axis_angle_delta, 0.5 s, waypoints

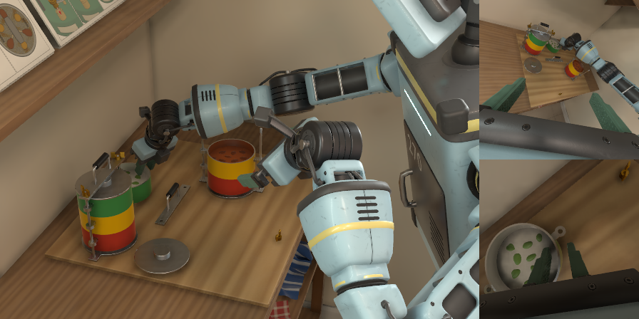R 652 -506 63, 32 -35 -88, -75 -67 0, 28. L 390 71 439, 33 -77 -55, -71 -59 38, 110. Base. Camera 505 1104 1074, -5 -85 -53, -100 6 0

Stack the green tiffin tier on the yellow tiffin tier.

right position: 0.0 0.0 0.1; gripper: 0.0
left position: 0.0 0.0 0.0
base: 0.0 0.0 0.0
